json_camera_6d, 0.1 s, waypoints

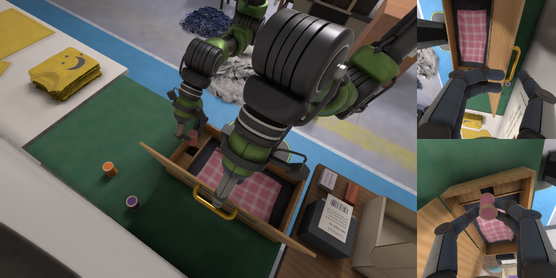R -51 -14 662, 3 63 78, 66 -60 46, 23, tips 0 -19 145, 12 22 147, -12 20 146. L 52 61 402, -2 43 90, -54 75 -37, 32, tips 0 66 145, 12 17 120, -12 17 119. Base. Camera 677, 9 -53 -84
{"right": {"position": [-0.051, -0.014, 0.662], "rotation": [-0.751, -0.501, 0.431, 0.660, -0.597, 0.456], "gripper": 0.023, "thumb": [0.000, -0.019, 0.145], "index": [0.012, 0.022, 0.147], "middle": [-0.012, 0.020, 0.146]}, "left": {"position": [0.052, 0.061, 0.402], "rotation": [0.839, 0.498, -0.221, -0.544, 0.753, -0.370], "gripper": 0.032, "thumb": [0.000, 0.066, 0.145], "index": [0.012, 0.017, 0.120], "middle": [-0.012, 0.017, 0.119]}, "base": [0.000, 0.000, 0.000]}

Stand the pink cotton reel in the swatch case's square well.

{"right": {"position": [-0.052, -0.013, 0.665], "rotation": [-0.747, -0.503, 0.434, 0.664, -0.592, 0.456], "gripper": 0.009, "thumb": [0.000, -0.008, 0.142], "index": [0.012, 0.011, 0.144], "middle": [-0.012, 0.012, 0.143]}, "left": {"position": [0.052, 0.062, 0.402], "rotation": [0.839, 0.498, -0.221, -0.544, 0.753, -0.370], "gripper": 0.033, "thumb": [0.000, 0.067, 0.146], "index": [0.012, 0.017, 0.120], "middle": [-0.012, 0.017, 0.120]}, "base": [0.000, 0.000, 0.000]}
